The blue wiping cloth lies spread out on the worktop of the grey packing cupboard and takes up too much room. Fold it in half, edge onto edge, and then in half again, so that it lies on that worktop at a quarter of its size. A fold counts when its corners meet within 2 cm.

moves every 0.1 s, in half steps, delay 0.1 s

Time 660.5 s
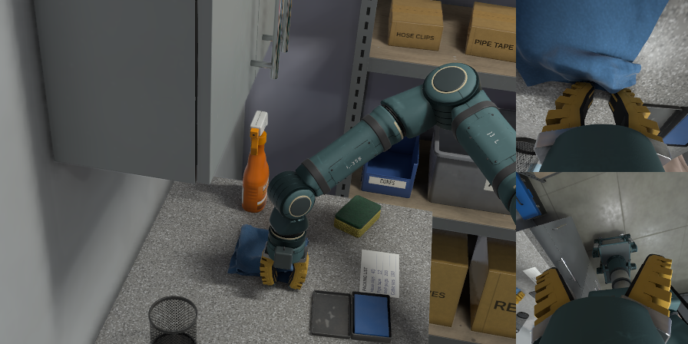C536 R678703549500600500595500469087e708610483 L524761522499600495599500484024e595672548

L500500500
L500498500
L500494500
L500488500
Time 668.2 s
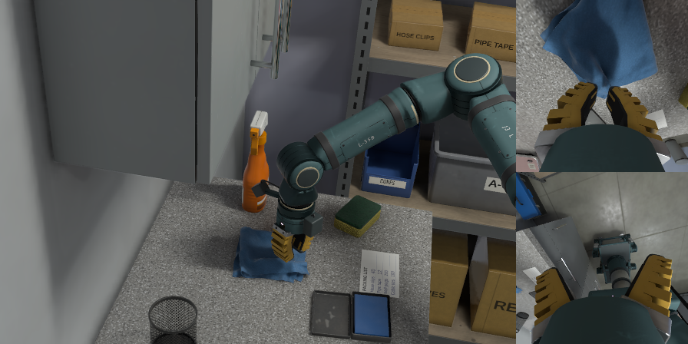C536 R678703549500600500595500469087e708610483 L528751533500600500570500571016e604668550

L506502511500462500500e508508504
L504502512500460500500e507506502
L504502512500460500500e507506502
L506502511500460500500e507506502
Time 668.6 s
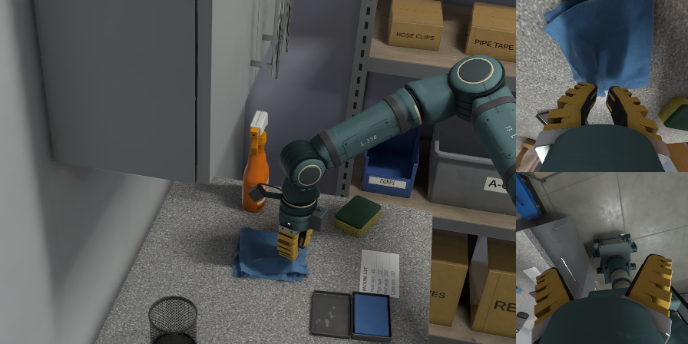C536 R678703549500600500595500469087e708610483 L530751535500600500547500588016e606669550

L506502511500460500500e507504502
L505504509500464500500e507506502
L503502508500476500500e504506502
hold
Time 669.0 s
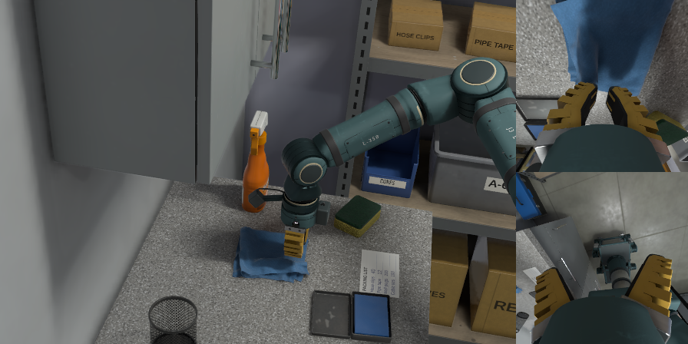C536 R678703549500600500595500469087e708610483 L531752538500600500521500598016e607670551

hold
hold
L513508500491506502500
L524516504485512504500
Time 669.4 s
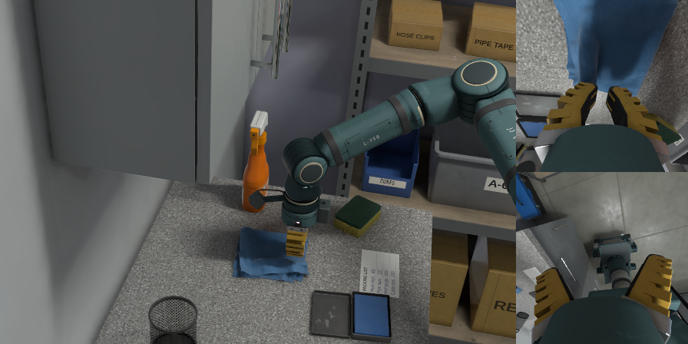C536 R678703549500600500595500469087e708610483 L531752538500600500517500599016e608671551

L521522504487510503500
L508524501
L499526498
L500524500
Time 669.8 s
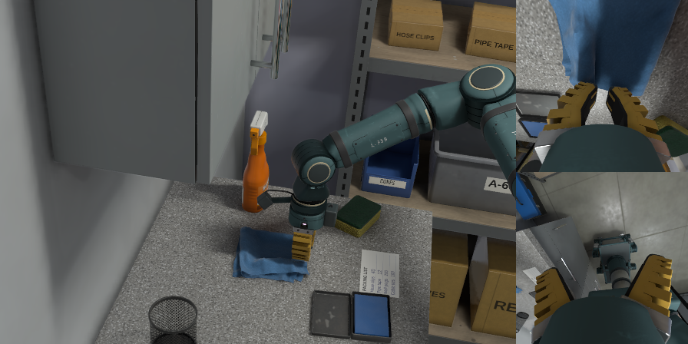C536 R678703549500600500595500469087e708610483 L534756538498600492522508597016e612674552

L501518502
L500514500
L499510498
L499506498500500500497e501512502
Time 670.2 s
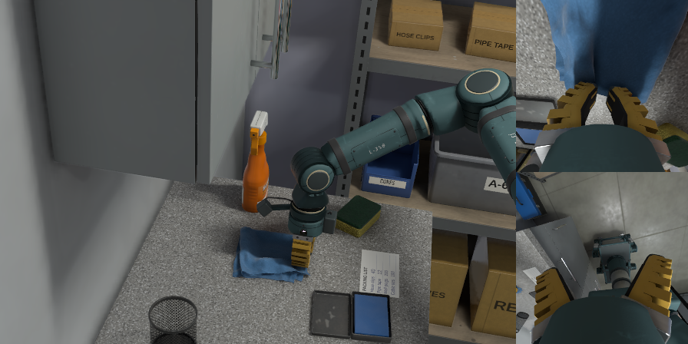C536 R678703549500600500595500469087e708610483 L534760539499600492522508597016e611676552

Le504510502
hold
L500502500
hold
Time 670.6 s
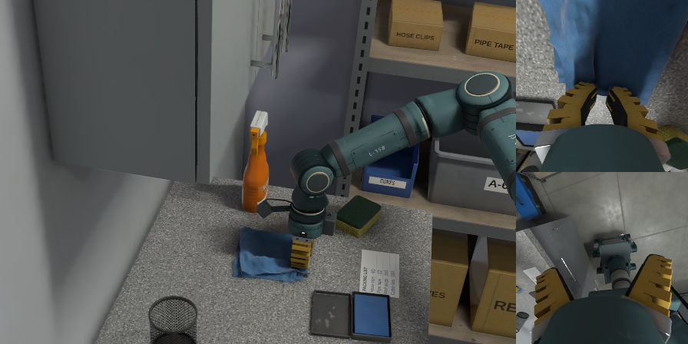C536 R678703549500600500595500469087e708609483 L534761538498600492522508597015e612678553

L500502500
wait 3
L500502500500500500506
hold
hold
L500502500502500499500
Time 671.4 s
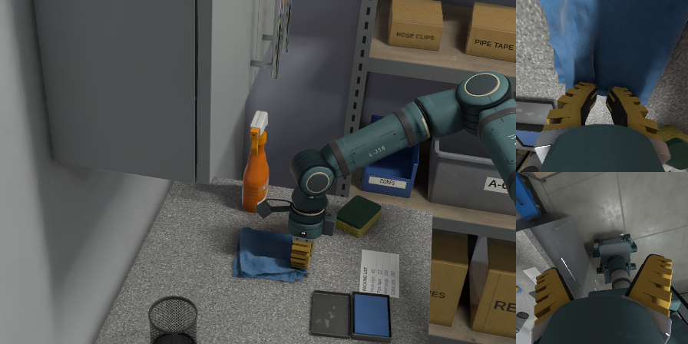C536 R678703549500600500595500469087e708610483 L534761538498600493522508597020e612678553

L500502500
hold
L500502500500500500497
hold
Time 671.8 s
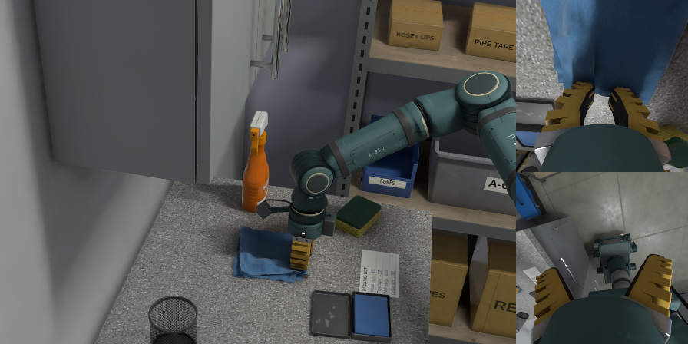C536 R678703549500600500595500469087e708610483 L534761538499600493522507597023e611677552

hold
hold
hold
L500502500500500500510
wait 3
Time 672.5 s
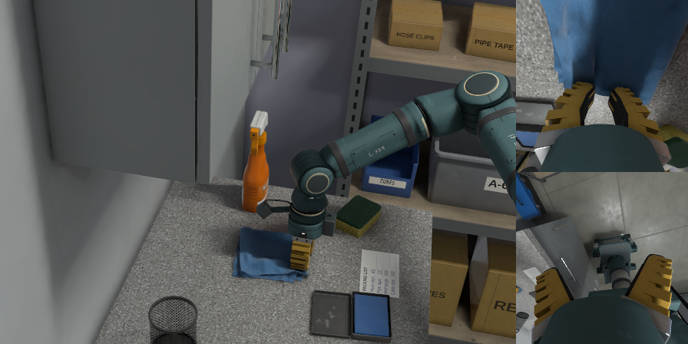C536 R678703549500600500595500469087e708610483 L534761538499600494522507597023e611677552

hold
hold
L500502500500500500497
L499502496502500499496
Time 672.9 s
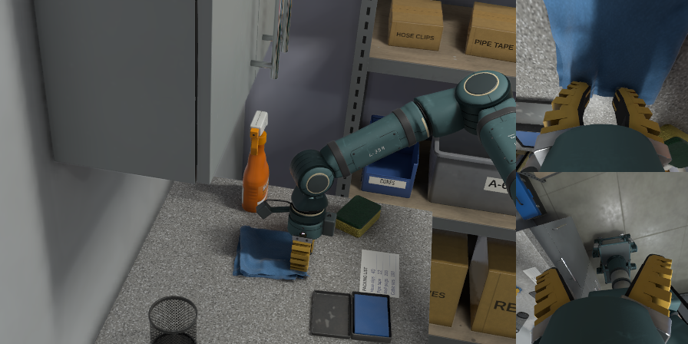C536 R678703549500600500595500469087e708610483 L534760538499600494522507597034e611677552

L498504494
L498504494
L499502496500500500500
hold
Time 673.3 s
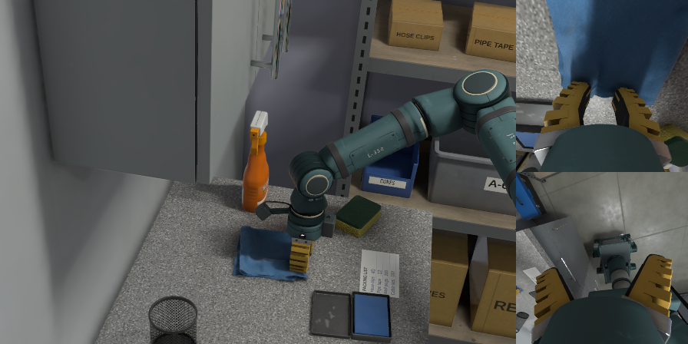C536 R678703549500600500595500469087e708610483 L534760537499600495522505597033e610677552

hold
hold
L500504500500500500496
L500504500500500500509
hold
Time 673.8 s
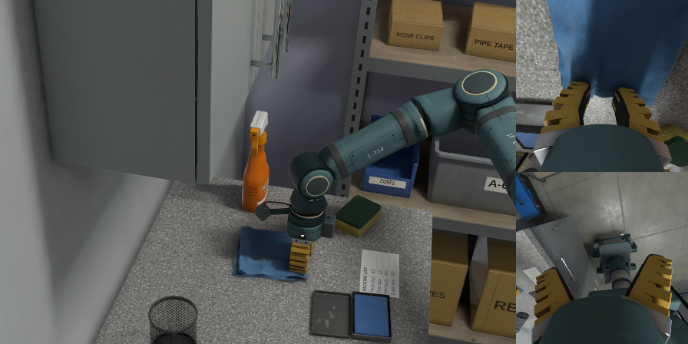C536 R678703549500600500595500469087e708610483 L534761537499600495522505597033e610677552

hold
L502502499500500500510
L502504499502500499503
L500504497
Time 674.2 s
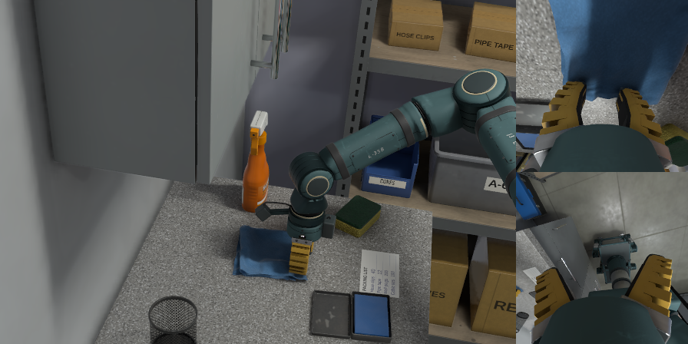C536 R678703549500600500595500469087e708610483 L534761537499600496522505597045e610676552

L499502496502500499500
hold
hold
hold
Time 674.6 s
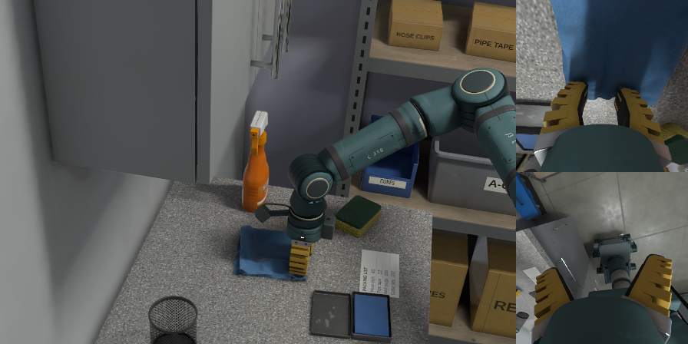C536 R678703549500600500595500469087e708610483 L534761536499600497522503597040e609676552

L500504500500500500496
hold
hold
hold
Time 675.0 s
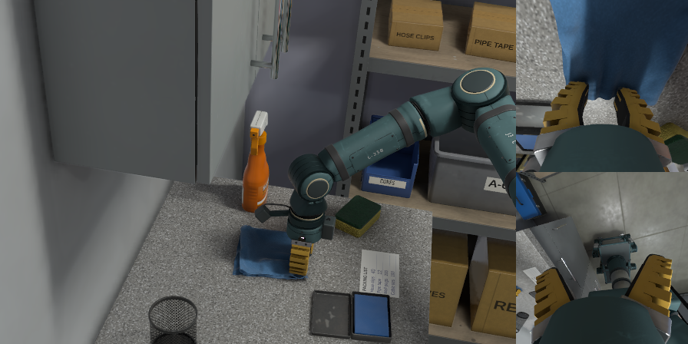C536 R678703549500600500595500469087e708610483 L534761536499600497522503597039e609676552

hold
L500502500497500500496
L500502500497500500508
L500504500500500500510
hold
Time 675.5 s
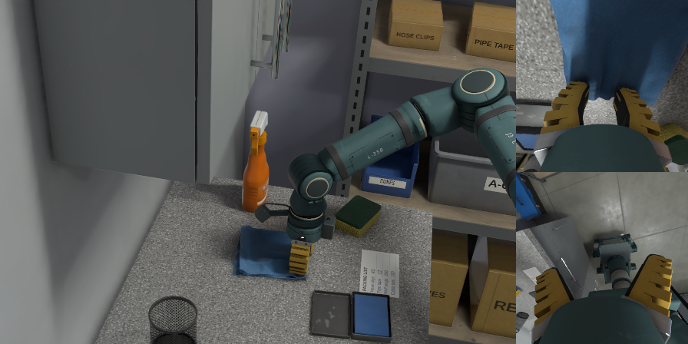C536 R678703549500600500595500469087e708610483 L534761537499600497522503597037e609676552

L499502498500500500490
L500502500499502498490
hold
hold
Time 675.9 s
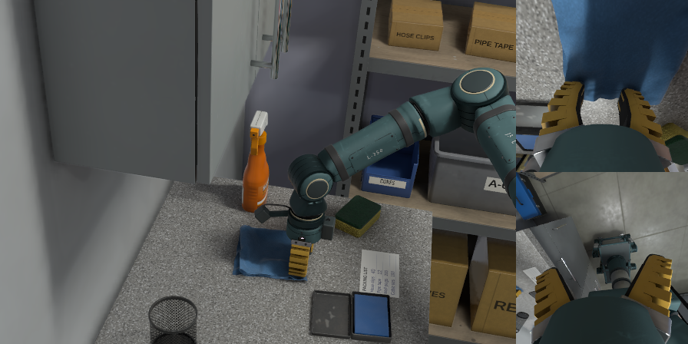C536 R678703549500600500595500469087e708610483 L534761536500600497522503597049e609676552

hold
L500502500498500501494
hold
hold
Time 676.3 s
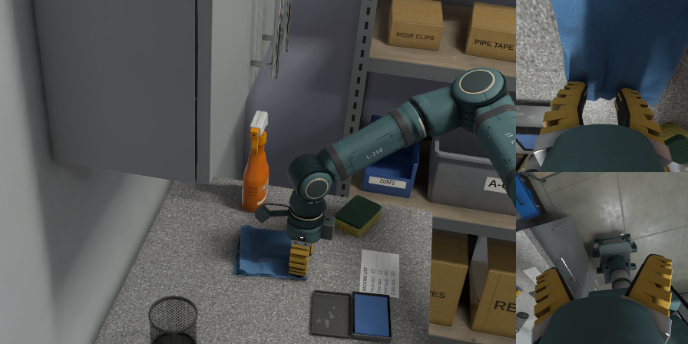C536 R678703549500600500595500469087e708610483 L534761536500600497523503597041e609676552

hold
hold
hold
hold
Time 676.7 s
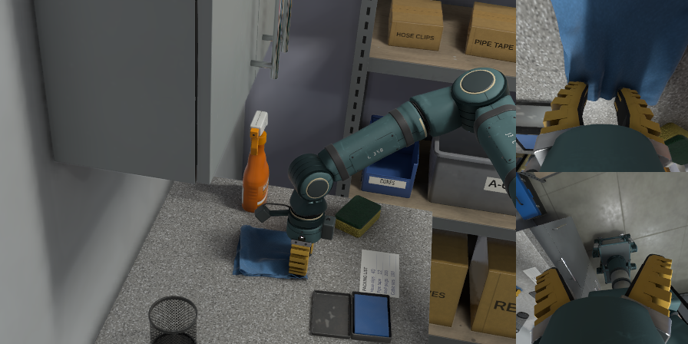C536 R678703549500600500595500469087e708610483 L534761536499600497523503597038e609676552

L500504500500500500490
L500504500500500500490
L500502500499500498507
hold
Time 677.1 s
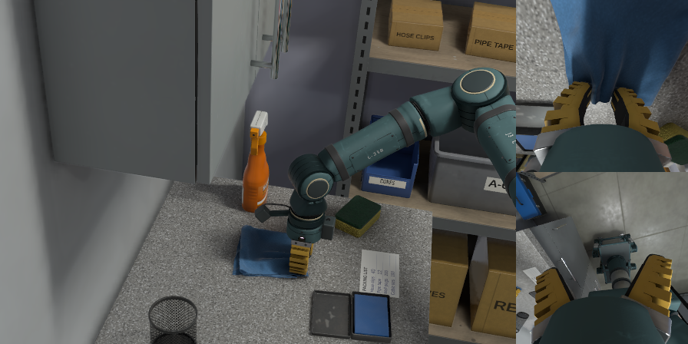C536 R678703549500600500595500469087e708610483 L534761536499600497523503597030e609676552

hold
hold
hold
hold
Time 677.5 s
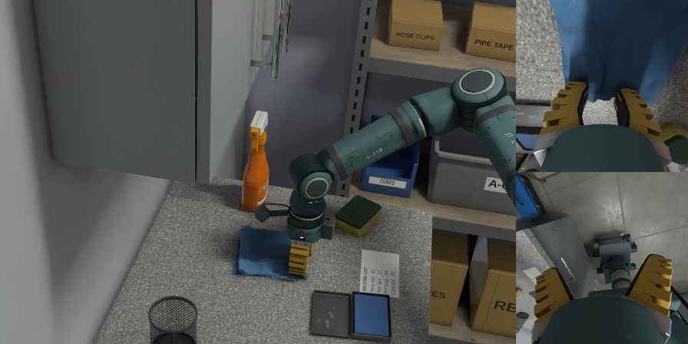C536 R678703549500600500595500469087e708610483 L534761536500600497523503597039e609676552

hold
L500502500500500500497
hold
hold
hold
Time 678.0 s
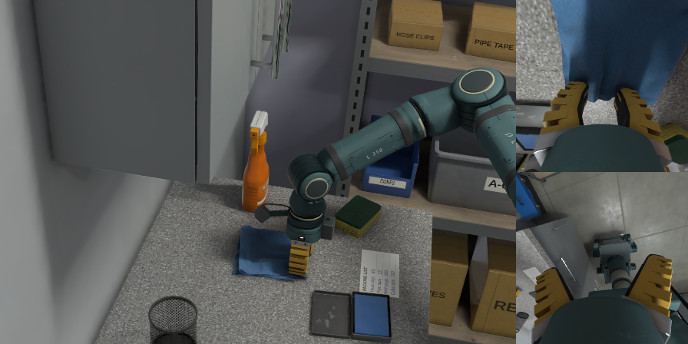C536 R678703549500600500595500469087e708610483 L534761536500600497523503597040e609676552

hold
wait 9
L500500500
L500496500
L500490500
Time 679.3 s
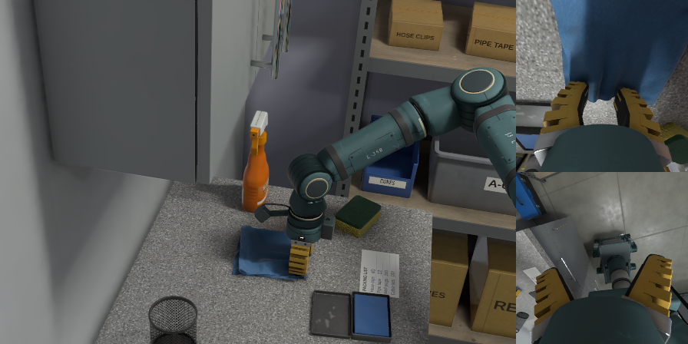C536 R678703549500600500595500469087e708610483 L534760536500600497523503597039e609676552

L500484500
L501476502
L500472500500502500491
L499476498500514500500e503486498
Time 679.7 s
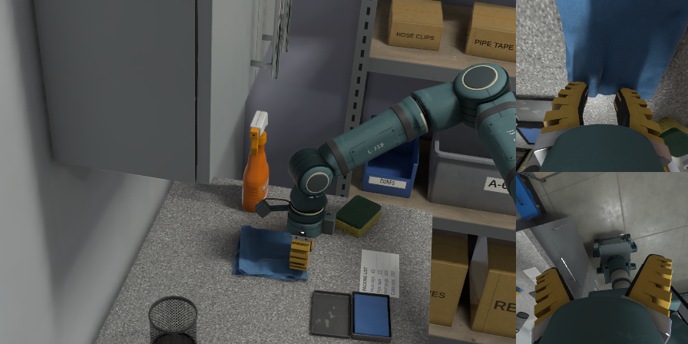C536 R678703549500600500595500469087e708610483 L534757537500600497523503597039e609673552

L496484495500528500500e502494499
L495490494500538500500e499494498
L493490495502538499500e493492498
L492492493502538499500
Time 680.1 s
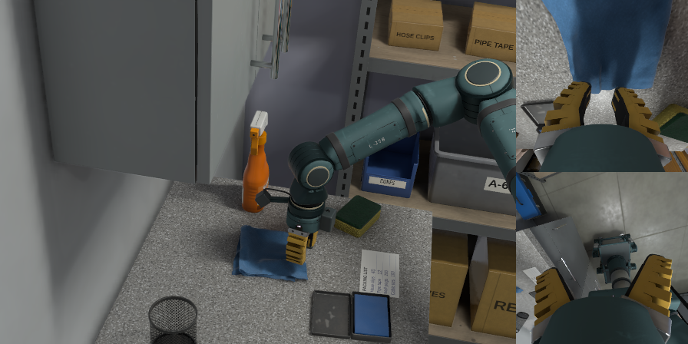C536 R678703549500600500595500469087e708610483 L533753536499600497542503591032e610671551

L492494493502538499500
L493494491500538500500
L493494491500538500500
L493496491500538500500e490498497
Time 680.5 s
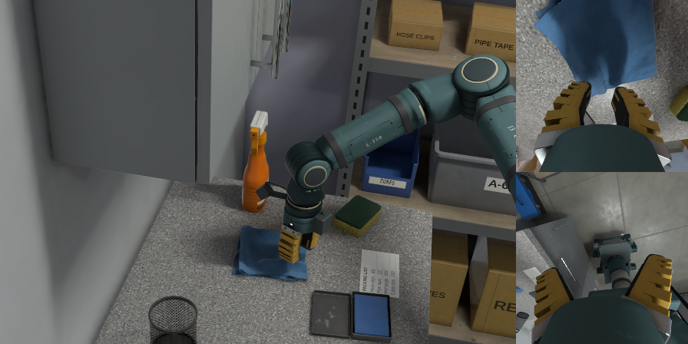C536 R678703549500600500595500469087e708610483 L531752534499600498565502576032e608669551

L491498492502538499500
L491498492502538499500
L491496492502538499500
L491498492500538500500
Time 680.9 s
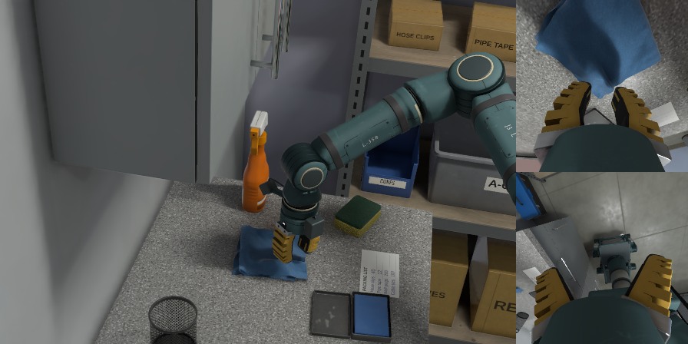C536 R678703549500600500595500469087e708610483 L530751532500600499583501555032e605667550

L490498490500538500500e488498497
L491498492500538500500e488500497
L491498492502538499500e486496496
L491500492502538499500e486496496
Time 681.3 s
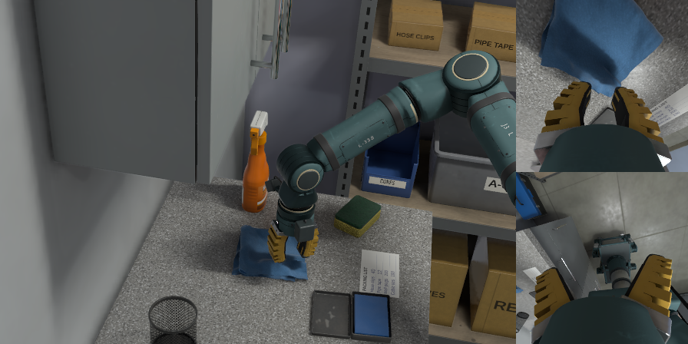C536 R678703549500600500595500469087e708610483 L528751530500600499595501530032e602666549

L491500489500534500500
L495500494500522500500
hold
hold
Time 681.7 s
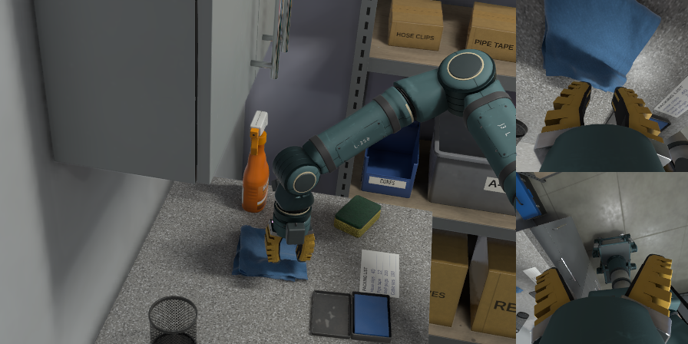C536 R678703549500600500595500469087e708610483 L526751529500600500599500510032e600665548

hold
L493500501499514498490
L484502500500526500500
L479502499500534500500
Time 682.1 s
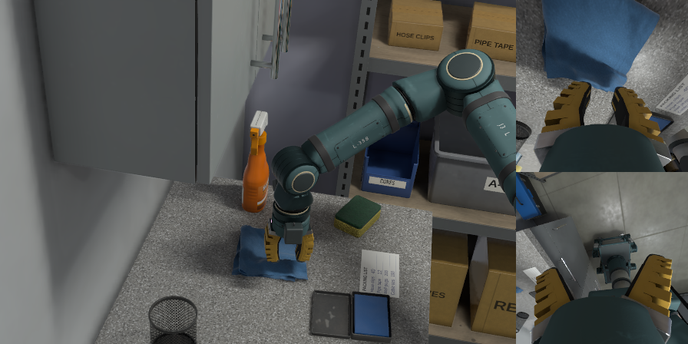C536 R678703549500600500595500469087e708610483 L525751529501600500600499504032e599665548

L480502498500534500500
L480500498500534500500e485506497
L482500499500534500500
L482502499500532500500
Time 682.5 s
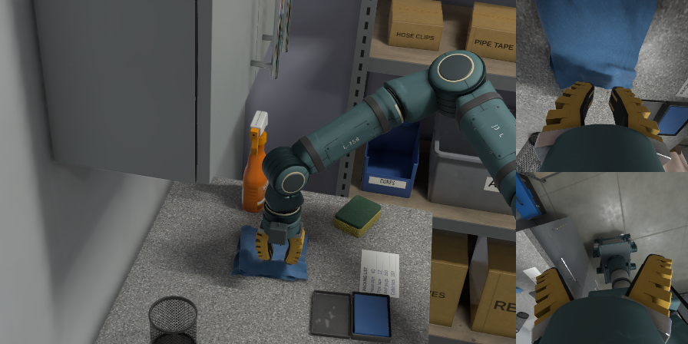C536 R678703549500600500595500469087e708610483 L521751529500600500598500480025e595665547

L482502499500534500500
L480502498500534500500
L482502499500532500500e486504496
L487500500501520502500
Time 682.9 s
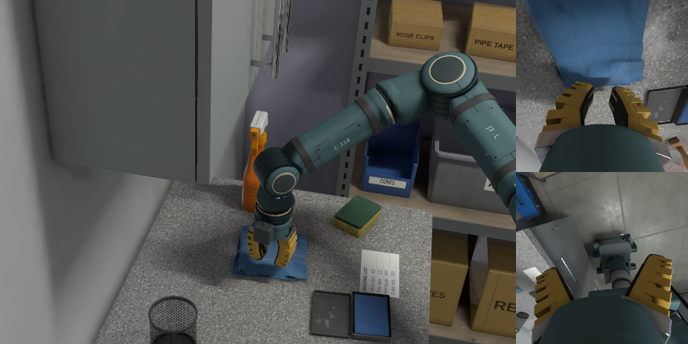C536 R678703549500600500595500469087e708610483 L517751528501600500590499457025e592665545

L496500498
hold
hold
L499506493498498507491
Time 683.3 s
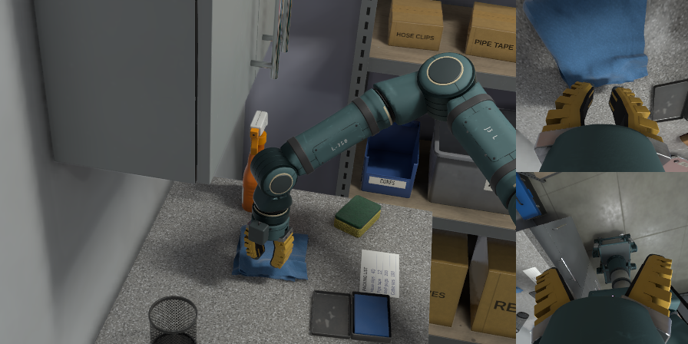C536 R678703549500600500595500469087e708610483 L516751528500600500587500451025e590666545

L499512488496496514500
L499520486
L499526488
L495528491501500502500
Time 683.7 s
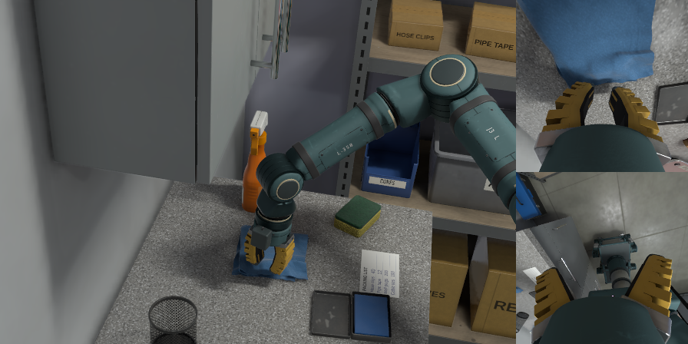C536 R678703549500600500595500469087e708610483 L516754526494600498588504453020e592667546

L498526497
L500522497e498522504
L500518500e501518504
L500514500
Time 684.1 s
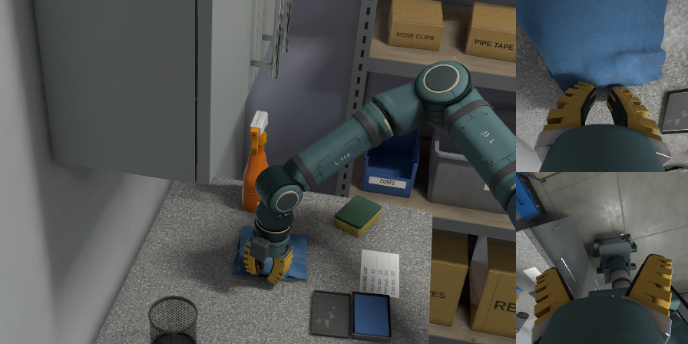C536 R678703549500600500595500469087e708610483 L516760525493600498588505453018e591670546

L500510500
L500506500500500500497
hold
hold
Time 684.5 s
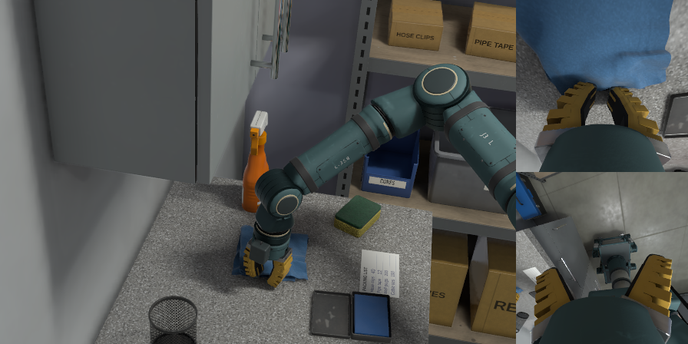C536 R678703549500600500595500469087e708610483 L516761525493600499588506453018e590672546

hold
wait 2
L500502500499500498506
hold
hold
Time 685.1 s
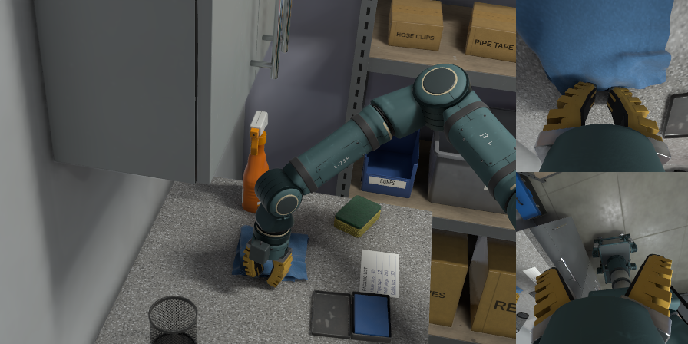C536 R678703549500600500595500469087e708610483 L516761525493600499588505453017e590672546

hold
L500504500499500498500
hold
L500502500500500500497
